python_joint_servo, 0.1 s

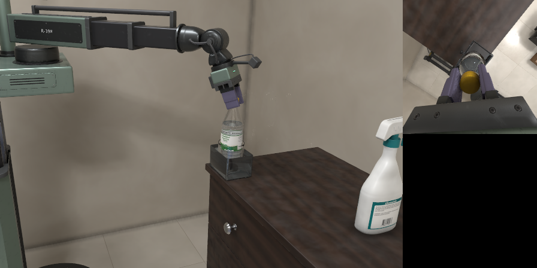R joints 45 123 123 0 -69 0, 555 -502 220, 26 -25 -93, -70 -71 0, 31. Torso joints 870. Base. Camera 28 -1470 504, 38 86 -33, 92 -39 3
arm.servo_j([0.784, 0.123, 0.123, 0.007, -1.199, -0.008])
arm.gripper.move(0.031)
torso.move(0.870)
base.move(0.000, 0.000, 0.000)

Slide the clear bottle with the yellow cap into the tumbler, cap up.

arm.servo_j([0.784, 0.123, 0.123, 0.007, -1.198, -0.008])
arm.gripper.move(0.071)
